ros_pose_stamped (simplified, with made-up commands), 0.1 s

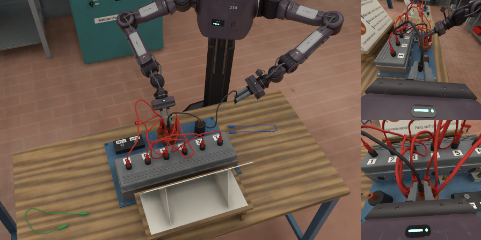R 600 -230 143, 73 34 -59, 42 -91 0, 14. L 489 93 246, 38 -79 -48, -90 -43 0, 14. Base. Camera 1816 -38 1590, -65 -7 -76, -12 99 1
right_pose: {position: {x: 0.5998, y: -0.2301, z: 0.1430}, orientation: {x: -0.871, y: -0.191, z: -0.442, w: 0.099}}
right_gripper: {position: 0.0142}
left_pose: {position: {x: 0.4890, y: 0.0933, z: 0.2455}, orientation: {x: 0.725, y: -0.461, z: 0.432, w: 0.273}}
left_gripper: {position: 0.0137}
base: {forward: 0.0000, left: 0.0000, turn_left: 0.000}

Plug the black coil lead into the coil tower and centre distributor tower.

right_pose: {position: {x: 0.5992, y: -0.2295, z: 0.1437}, orientation: {x: -0.868, y: -0.190, z: -0.448, w: 0.100}}
right_gripper: {position: 0.0292}
left_pose: {position: {x: 0.4876, y: 0.0931, z: 0.2466}, orientation: {x: 0.725, y: -0.461, z: 0.433, w: 0.273}}
left_gripper: {position: 0.0002}
base: {forward: 0.0001, left: 0.0000, turn_left: 0.000}
